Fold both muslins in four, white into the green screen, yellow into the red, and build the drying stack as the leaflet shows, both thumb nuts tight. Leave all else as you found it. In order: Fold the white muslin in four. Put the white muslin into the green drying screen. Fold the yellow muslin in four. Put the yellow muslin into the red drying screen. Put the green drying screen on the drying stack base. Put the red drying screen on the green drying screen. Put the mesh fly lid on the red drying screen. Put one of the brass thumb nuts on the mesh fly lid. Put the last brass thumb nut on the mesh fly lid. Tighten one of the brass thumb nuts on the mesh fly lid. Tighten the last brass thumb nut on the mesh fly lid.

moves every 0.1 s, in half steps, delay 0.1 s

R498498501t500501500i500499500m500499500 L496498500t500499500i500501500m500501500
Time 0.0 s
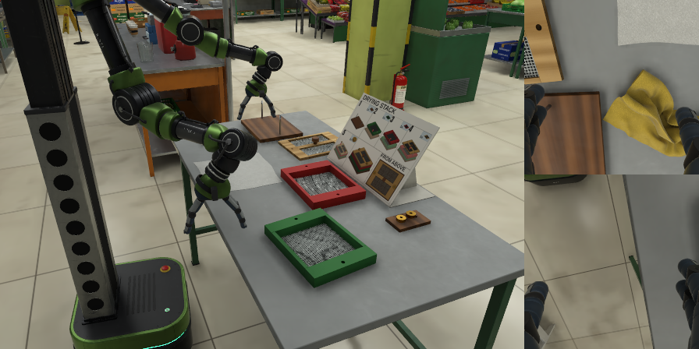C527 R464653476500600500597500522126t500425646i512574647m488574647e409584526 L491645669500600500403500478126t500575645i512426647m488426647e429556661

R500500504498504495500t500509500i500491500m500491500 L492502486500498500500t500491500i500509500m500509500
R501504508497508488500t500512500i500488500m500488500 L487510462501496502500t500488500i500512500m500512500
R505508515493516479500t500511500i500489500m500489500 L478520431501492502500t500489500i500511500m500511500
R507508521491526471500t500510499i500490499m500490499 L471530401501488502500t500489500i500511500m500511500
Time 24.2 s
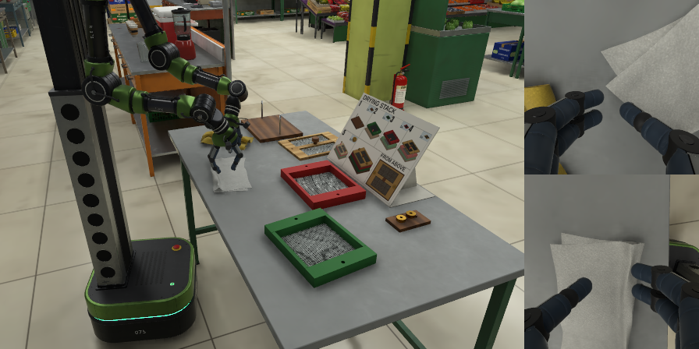C527 R463662579496600499405496469039t500471646i512528647m488528646e364589585 L466672645501600503453503412016t500517646i512484647m488484647e397584684

L510526509
hold
hold
hold
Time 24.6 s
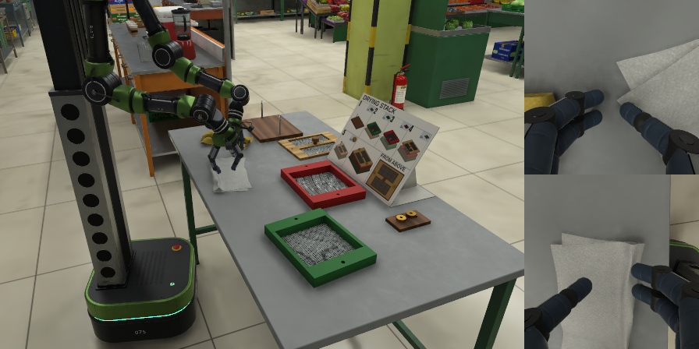C527 R463662579496600499405496469039t500471646i512528647m488528646e364589585 L468677647501600503459503409016t500517646i512484647m488484647e400583683

L498500501
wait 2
L500502500
L499506498
L499508498
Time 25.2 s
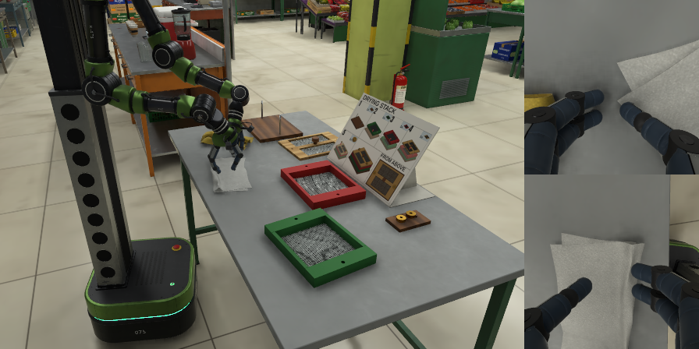C527 R463662579496600499405496469039t500471646i512528647m488528646e364589585 L468678647502600503459503409016t500517646i512484647m488484647e401583683

hold
Lt500501500
L498502501
hold
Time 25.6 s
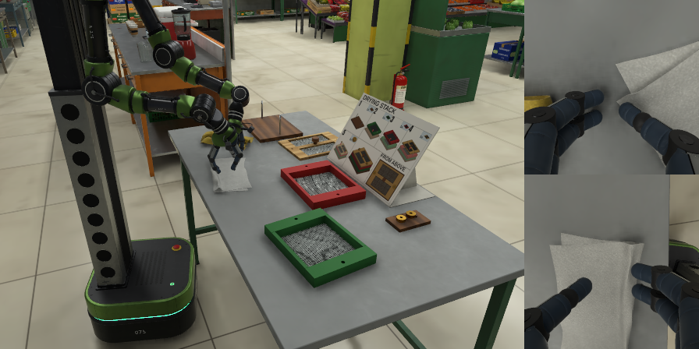C527 R463662579497600499405496469039t500471646i512528647m488528646e364589585 L469678646501600502459503409015t500516645i512484647m488484647e401582683

Lt500502501
L503502501
L507502501t500502501
L514502502
L521502502t500503501
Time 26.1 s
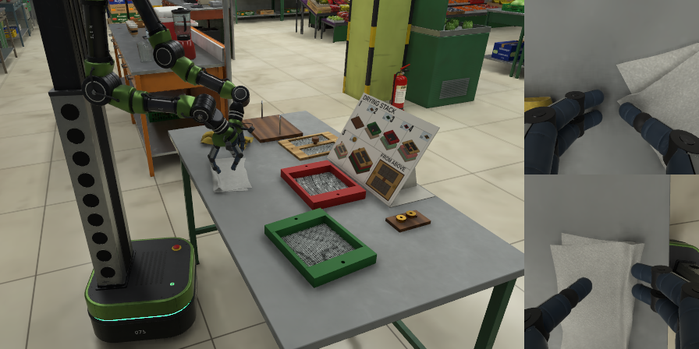C527 R463662579497600499405496469039t500471646i512528647m488528646e364589585 L469678646501600502459503409015t500516645i512484647m488484647e402582683

L525502502
L529500500
L527502501
L524502500
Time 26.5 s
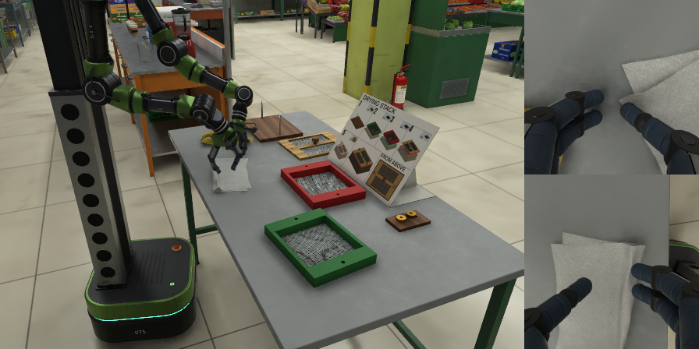C527 R463662579496600499405496469039t500471646i512528647m488528646e364589585 L474678646501600502459503409017t500518645i512484647m488484647e408579682

L516502502t500501501
L512500501
hold
hold
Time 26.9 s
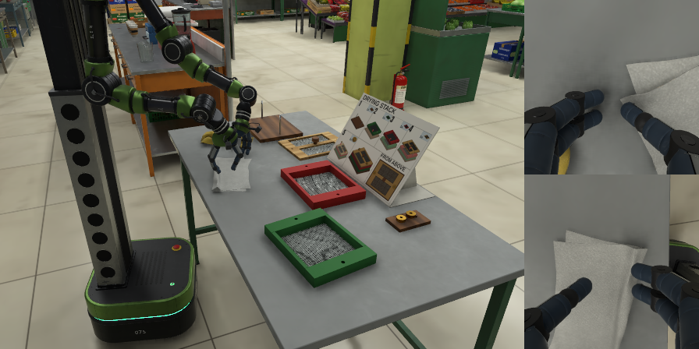C527 R463662579497600499405496469039t500471646i512528647m488528646e364589585 L477678646501600502459503409017t500518646i512484647m488484647e412577681

hold
Lt500500501
hold
Lt500499500
hold
R504502498500492500500 L498490501
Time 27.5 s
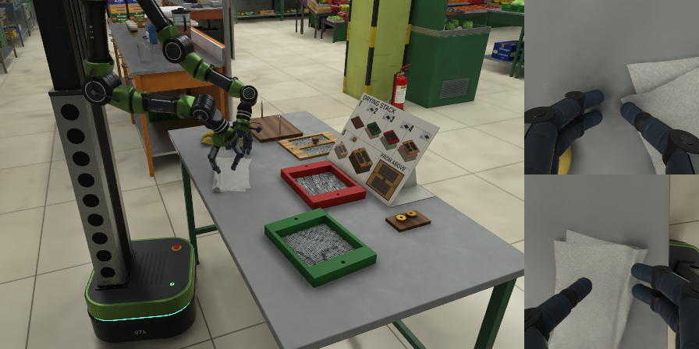C527 R463662579497600499405496469039t500471646i512528647m488528646e364589585 L477678646501600502459503409016t500517646i512484647m488484647e412577681

R511504495500480500500 L498478501502498499500t500503500i500497500m500497500
R518508492500468500500 L504472498500486500500t500507500i500494500m500494500
R524510489500458500500 L509474496500474500500t500506500
R527512488500452500500 L515482493500462500500
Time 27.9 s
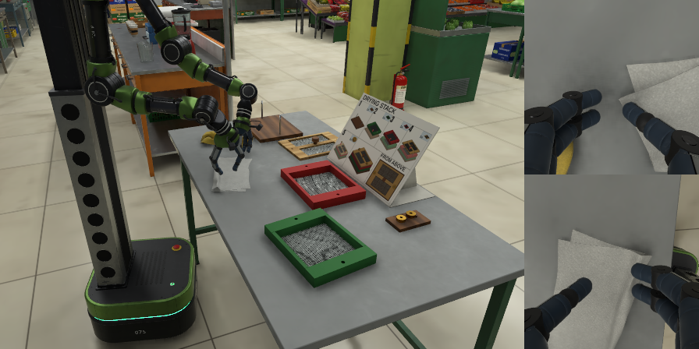C527 R465663578496600498409496459039t500471646i512528647m488528646e366590585 L477675646501600503462503407024t500521646i512480647m488480647e410578681

R531514486500450500500 L520488491500456500500
R531514486500448500500 L522492490500452500500
R530514484500448500500 L522496490500452500500
R530512484502448499500 L520502491500454500500
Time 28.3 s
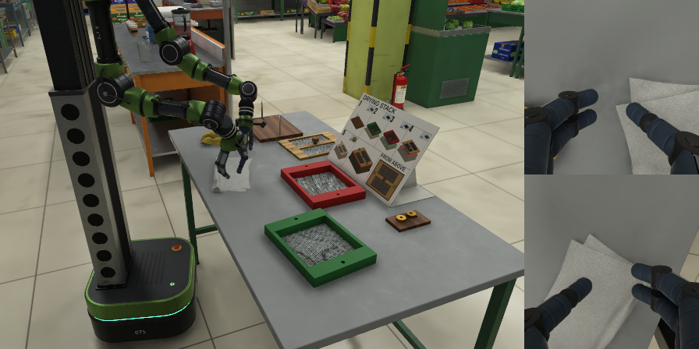C527 R471665575497600497426496433039t500471646i512528647m488528646e377590584 L481673645500600503488503401028t500524646i512478647m488478647e408579682

R528512485502448499500 L516510493500458500500t500500499
R528512485502450499500 L511520495499466498500
R529514487500450500500 L505524498499478498500
R529514487500450500500 L500520500499488498500
